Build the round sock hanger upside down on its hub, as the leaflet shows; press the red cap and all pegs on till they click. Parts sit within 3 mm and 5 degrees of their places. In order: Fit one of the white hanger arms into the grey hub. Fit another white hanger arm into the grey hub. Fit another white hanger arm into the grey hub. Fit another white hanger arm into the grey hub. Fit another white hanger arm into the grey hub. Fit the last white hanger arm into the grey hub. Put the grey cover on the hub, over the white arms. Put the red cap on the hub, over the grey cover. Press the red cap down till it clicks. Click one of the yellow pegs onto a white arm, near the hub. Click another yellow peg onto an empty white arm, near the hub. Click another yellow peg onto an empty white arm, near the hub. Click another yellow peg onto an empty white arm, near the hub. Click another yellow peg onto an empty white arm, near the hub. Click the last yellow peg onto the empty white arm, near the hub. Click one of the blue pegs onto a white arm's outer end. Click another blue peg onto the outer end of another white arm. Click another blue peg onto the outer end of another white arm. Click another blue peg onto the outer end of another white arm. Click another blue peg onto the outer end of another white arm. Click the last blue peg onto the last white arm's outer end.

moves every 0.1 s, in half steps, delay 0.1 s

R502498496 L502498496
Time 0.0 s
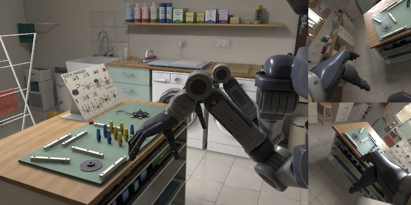C517 R529607514500600500401500516096t515488623i521606624m504606625r487607622l472604602e602614504 L495595433500600500599500485096t515512623i521394624m504394625r487393622l472396602e575597416

Lm500502500
Li498500500m500519499r500511501l500502501
L501500498i496500500m500544485r500542494l502524507
Li495500500m501555462r502564467l506554496
Lm502542456r503552448l507561468
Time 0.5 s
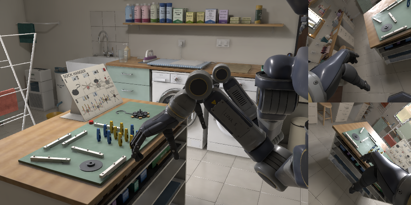C517 R529607514500600500401500515096t515488623i521606624m504606625r487607622l472604602e602614504 L495595433500600500599500485081t515512623i517394624m504438610r488437614l474422609e575597416

Li498500500m502518468r502524456l504538454
Lm501504487l502512463
Lm500501494r500500495l500500483
Lm500500496r500499495l501500494
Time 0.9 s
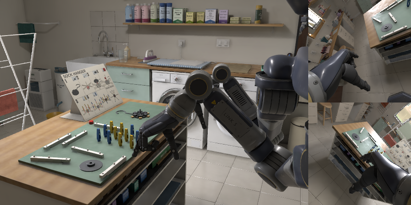C517 R529607514500600500401500515096t515488623i521606624m504606625r487607622l472604602e602614504 L495595433500600500599500485072t515512623i516395624m506456578r490461570l479461562e575597416

R501492498 L502492496r500499496
R501480498e500482500 L502480496e500482500
R501468498e502468496 L503468499e501468498
R504464497e501466494 L503466499e501464498
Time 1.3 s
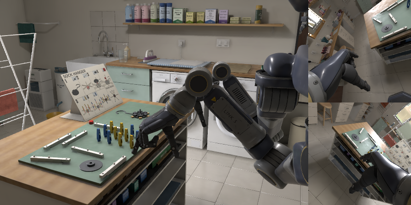C517 R529603515500600500401500515096t515488623i521606624m504606625r487607622l472604602e602610504 L495591433500600500599500485072t515512623i516394624m506456575r490460567l479461559e574593416

R504474497e500476496 L502476496e501474498
L502488496
hold
R501498498
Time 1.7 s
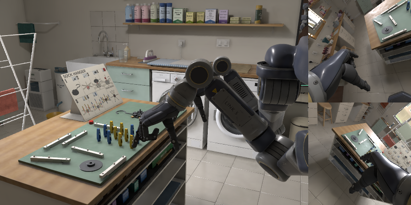C517 R529600514500600500401500515096t515488623i521606624m504606625r487607622l472604602e602607504 L495588433500600500599500485072t515512623i516394624m506456575r490460567l479461559e575590416

hold
hold
R507498495500492500500 L498498483500496500500t500495501i500505501
R515498492502482501500 L490498468500490500500t500488501i500511501
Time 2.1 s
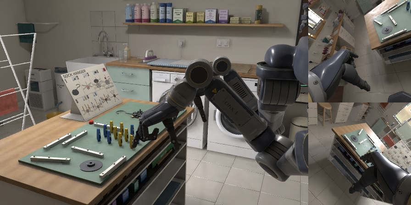C517 R529600514500600500401500515096t515488623i521606624m504606625r487607622l472604602e602607504 L495588433500600500599500485072t515512623i516395624m506456575r490460567l479461559e575590416

R525498491502468501500 L478500440500480500500t500488501i500512501
R536500488500454500500 L468500415502472501500t500487500i500514500
R544510485500444500500 L462500398502468501500t500488500i500513500e465500502
R545524483500440500500 L459498390500464500500t500487500i500513500e458494502
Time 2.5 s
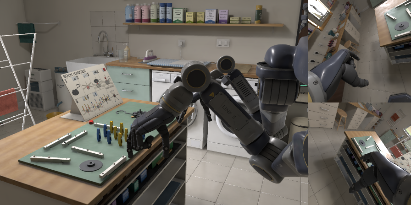C517 R535600513500600500401500486096t515488623i521606624m504606625r487607622l472604602e605608503 L489588418500600500600500502049t515497624i516411625m506456575r490460567l479461559e570591416

R544534485500442500500 L456498388500464500500t500487500i500513500e448494499
R539538487500446500500 L457500386500464500500t500488500i500512500e443494497
R528528490500462500500 L457500386497462501500t500490500i500512500e439494495
R517512493500478500500e512496499 L457498386497462501500t500491500i500504500e436490493
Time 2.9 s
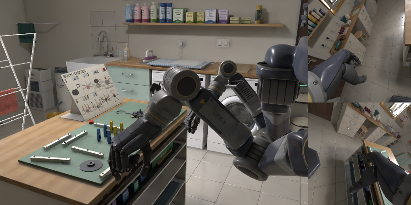C517 R544608510499600500415499447096t515488623i521606624m504606625r487607622l472604602e608610498 L479588394500600501596500529025t515482624i516427625m506456575r490460567l479461559e559590416

R511502497500488500500 L457498386500464500500t500493500i500504500e430486490
L457498386500464500500t500497500i499502500e426482485
L457500386499462502500t500500499i500501500
L458500387499462502500t500495499i500506499m500500498r500500498l500500499
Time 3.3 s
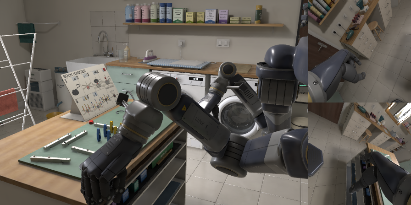C517 R546609510499600500420499441096t515488623i521606624m504606625r487607622l472604602e610610497 L469588369501600500583499555016t515474624i515432625m506456575r490460567l479461559e544586414

L457500386499462502500t500498500i500502500m500500499r500500499l500499500
L457498386499462502500t500495499i500505499m500500499r500500498l500500499
L458498387499464502500t500502500i500498500m500500501r500500501l500500501e427474454
L458500387500464500500t500502500e428472448
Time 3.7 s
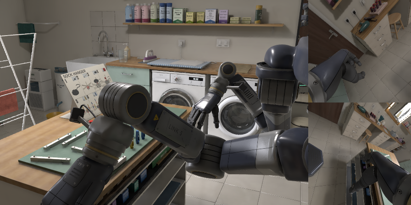C517 R545609510499600500419499441096t515488623i521606624m504606625r487607622l472604602e610610497 L459588344500600500564500577010t515471624i516436625m506456573r490460565l479461559e526583405

L457500386500462500500r500500501e430474440
L457500386499462502500e434476433
L457504389499464502500t500500501e440480425
L456510388499464502500e446478419
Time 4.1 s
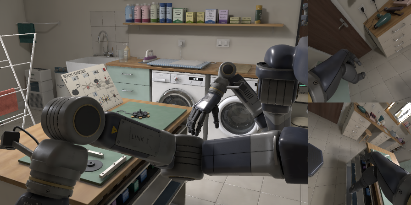C517 R545609510499600500419499441096t515488623i521606624m504606625r487607622l472604602e610610497 L448589316501600500537499593014t515474624i516433625m506456574r490460566l478461560e507575387

L457524386499464502500
L457544386499462502500
L456560388499462502500
L458566391499464502500
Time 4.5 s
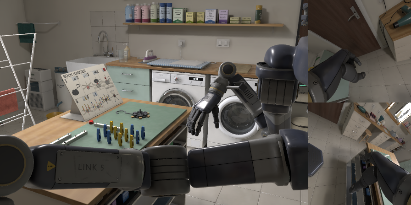C517 R545609510499600500419499441096t515488623i521606624m504606625r487607622l472604602e610610497 L438597291501600500509500600014t515473625i516433625m506456574r490460566l478461560e498572365

L467556410499470502500
L473538431499478502500
R503500499 L476528444499482502500
L482518457499484502500
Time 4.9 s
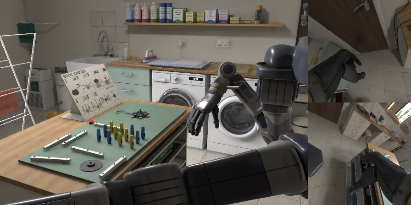C517 R545608509499600500419499441096t515488623i521606624m504606625r487607622l472604602e610610497 L432607276501600500491500600014t515473625i516433625m506456574r490460566l478461560e495568347

L490508468499488502500
L495502484
L500500496
hold
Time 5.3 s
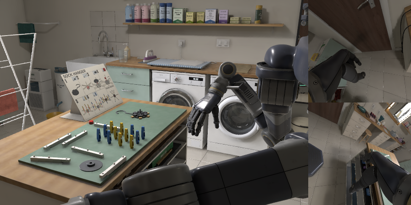C517 R545608509499600500419499441096t515488623i521606624m504606625r487607622l472604602e610610497 L429609269500600499484501599014t515473625i516433625m506456574r490460566l478461560e497560330

hold
hold
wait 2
R504498500
hold
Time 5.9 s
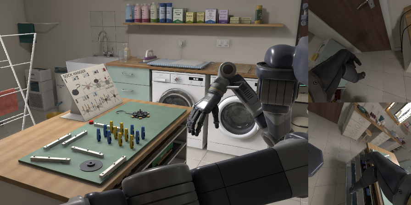C517 R545609509499600500419499441096t515488623i521606624m504606625r487607622l472604602e610610497 L429609270500600499484501599014t515473625i516433625m506456574r490460566l478461560e497560330

R503500499
hold
hold
B501497499
B503492498
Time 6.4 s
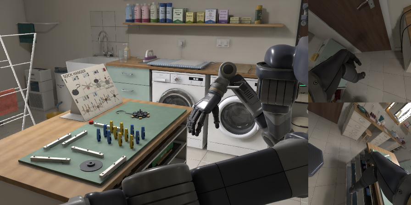C517 R546609509499600500419499441096t515488623i521606624m504606625r487607622l472604602e610610497 L429609270500600499484501599014t515473625i516433625m506456574r490460566l478461560e497560330

B505486497
B507481495
R502502505498500499500 L503496506500500500500 B508475494
B510469493
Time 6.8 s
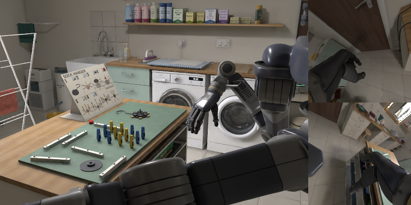C517 R546608517499600500419500442096t515488623i521606624m504606625r487607622l472604602e610610506 L426609279500600500485501599014t515473625i516433625m506456574r490460566l478461560e494559340

B512464492
R503500504 B514460490
B515456489
B516451488
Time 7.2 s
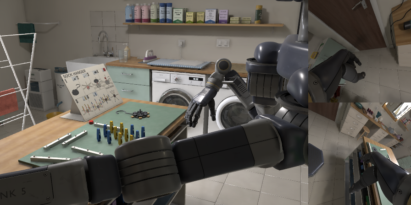C517 R546608535500600500417500444096t515488623i521606624m504606625r487607622l472604602e610610524 L420609301500600500488500599014t515473625i516433625m506456574r490460566l478461560e490559361

B517447487
B519444486
B520441486
B521438485
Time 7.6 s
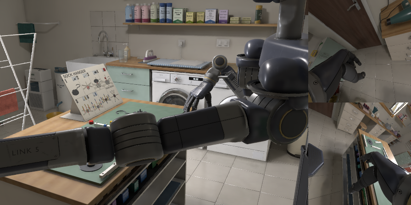C517 R547608558500600500415500447096t515488623i521606624m504606625r487607622l472604602e610610542 L413609328500600500492500600014t515473625i516433625m506456574r490460566l478461560e486559383

B521436485
B522434484
B522432484
B523432483
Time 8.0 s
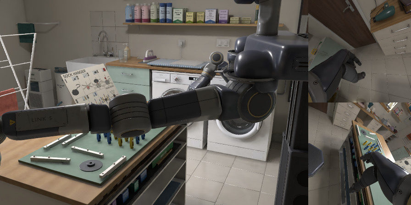C517 R551608594500600500412500452096t515488623i521606624m504606625r487607622l472604602e613610579 L405609372500600500497500600014t515473625i516433625m506456574r490460566l478461560e479559428

B523432483
B523432484
B522432484
B522433484
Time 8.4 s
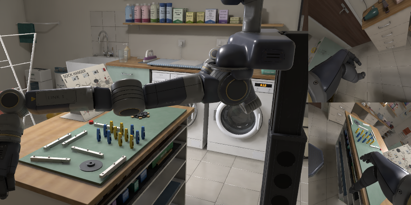C517 R556608628500600500410500456096t515488623i521606624m504606625r487607622l472604602e618610609 L398609413500600500502500600014t515473625i516433625m506456574r490460566l478461560e476559465

B521435484
B521437485
B520439485
B519442486
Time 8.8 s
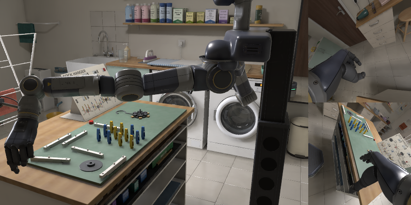C517 R562609656500600500408500460096t515488623i521606624m504606625r487607622l472604602e622610630 L395609448500600499506501600014t515473625i516433625m506456574r490460566l478461560e475559492

B518446487
B517449488
B516453489
B514458490
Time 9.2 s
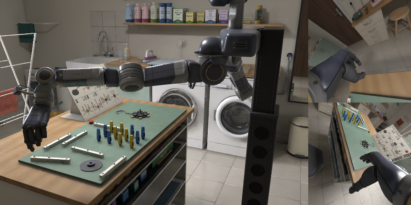C517 R568609683500600500407500464096t515488623i521606624m504606625r487607622l472604602e627610655 L393609482500600499510501599014t515473625i516433625m506456574r490460566l478461560e475559522

B513463491
B511468492
B509473493
B507478494
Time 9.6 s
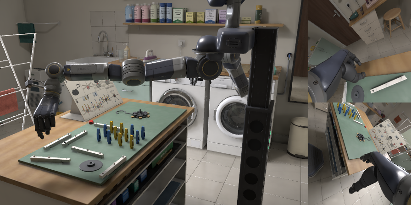C517 R573609701500600500406499466096t515488623i521606624m504606625r487607622l472604602e631610671 L393609505500600499513501599014t515473625i516433625m506456574r490460566l478461560e475559543

B506483496
B504489498
hold
hold
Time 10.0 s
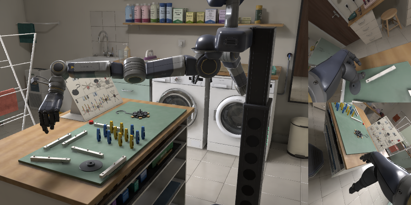C517 R576609710500600500405499468096t515488623i521606624m504606625r487607622l472604602e633610679 L393609516500600499514501599014t515473625i516433625m506456574r490460566l478461560e476559553

hold
hold
hold
hold
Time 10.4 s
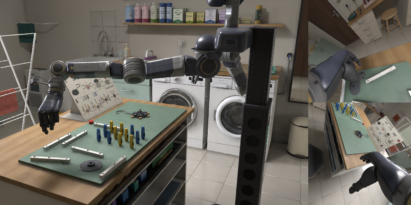C517 R576608709500600500405500468096t515488623i521606624m504606625r487607622l472604602e633610679 L393609515500600500514500599014t515473625i516433625m506456574r490460566l478461560e476559553

hold
hold
hold
L499494502501500507500
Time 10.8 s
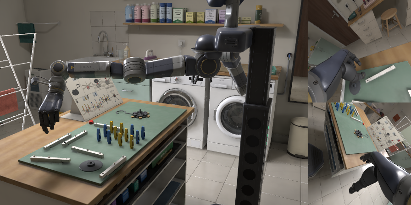C517 R576609710500600500405500468096t515488623i521606624m504606625r487607622l472604602e633610679 L393609516500600500514500599014t515473625i516433625m506456574r490460566l478461560e476559553

L498490508503500515500
L493504517505500528500
L491520520505500537500
L491540518505500537500
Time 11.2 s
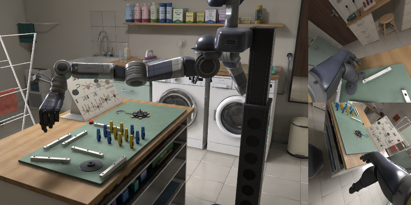C517 R576608709500600500405500468096t515488623i521606624m504606625r487607622l472604602e633610679 L391609518485599503514500599014t515473625i516433625m506456574r490460566l478461560e479571567

L492556511505500530500
L497568505501500519500
L500572500
L501568498501500503500
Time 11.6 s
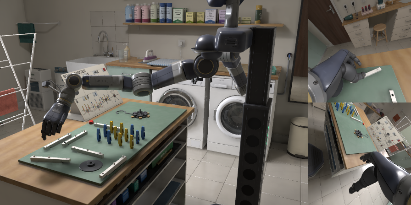C517 R576608710500600500405500468096t515488623i521606624m504606625r487607622l472604602e633610679 L388620521467594505515500599014t515473625i516433625m506456574r490460566l478461560e484580572

L503560499
L503544499e502510492
L503526499
L503510499
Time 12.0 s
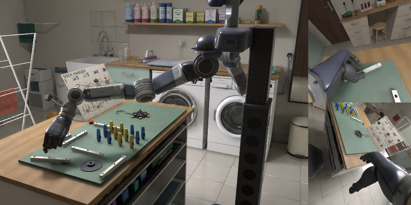C517 R576608709500600500405500468096t515488623i521606624m504606625r487607622l472604602e633610679 L388633521466594505515500599014t515473625i516433625m506456574r490460566l478461560e485585569

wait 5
L503498499
hold
L503498499
hold
hold
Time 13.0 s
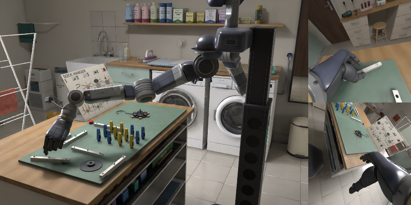C517 R576608709500600500405500468096t515488623i521606624m504606625r487607622l472604602e633610679 L388635521466594505515500599014t515473625i516433625m506456574r490460566l478461560e485586569

L503506499
L503514499
L501526498
L501534498t500495500i500502501
L503530499t500494500i500503501
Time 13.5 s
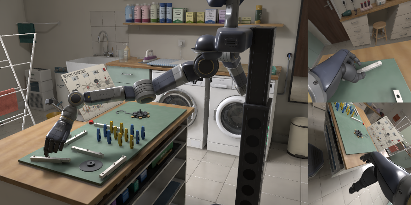C517 R576608710500600500405500468096t515488623i521606624m504606625r487607622l472604602e633610679 L388638521466594505515500599014t515473625i516433625m506456574r490460566l478461560e486587568

L503520499t500494500i500504500
L503508499t500495500i500506500
Lt500495500i500506500
Lt500495500i500506500
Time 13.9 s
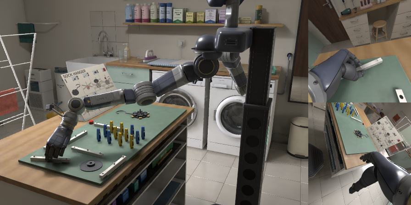C517 R576608709500600500405500468096t515488623i521606624m504606625r487607622l472604602e633610679 L388643521466594505515500599005t515467625i516437626m506456574r490460566l478461560e486588567

Lt500498499i500503499
Lt500494498i501507498m500500499r500500499l500500499
Lt501490496i502511496m500500497r500500497l501500497
Lt501488496i502511496
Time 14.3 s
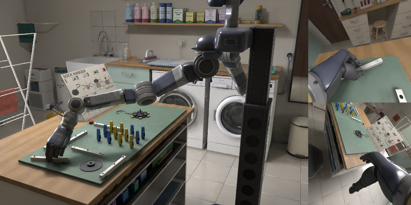C517 R576608709500600500405500468096t515488623i521606624m504606625r487607622l472604602e633610679 L388643521466594505515500599002t515465625i516440626m506456574r490460566l478461559e486588567

L504486502m500500497r500500497l501499497
L507468508500502500500t500490497i501509497m500500497r500500497l501499497
L516442529500504500500m500500497
L527424551500508500500t501491497m500500497r500500497l500500498e520494569
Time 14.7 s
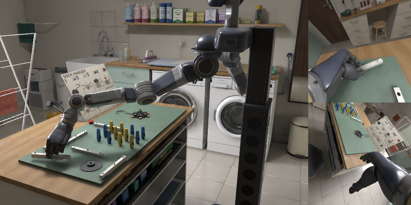C517 R576608709500600500405500468096t515488623i521606624m504606625r487607622l472604602e633610679 L389638523466594505516500599002t515465624i516441625m506456570r490460562l479460555e486588569

L540422578500512500500m500500497r500500497l500500498e534498584
L548434596500514500500m500500497l500500498e547504586
L553460605500516500500i501508497m500500497r500499497l500499498e556512578
L553482608501516498500m500500497
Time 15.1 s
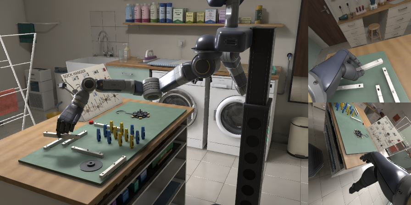C517 R576609710500600500405500468096t515488623i521606624m504606625r487607622l472604602e633610679 L398623541466594509525500597002t515465624i516441625m506456566r490460559l479460553e494588586

L553496608501516498500
L552500607500516500500m500499498r500499499l500499499
L553500608501516498500e567518545
L553500608501516498500e565512539
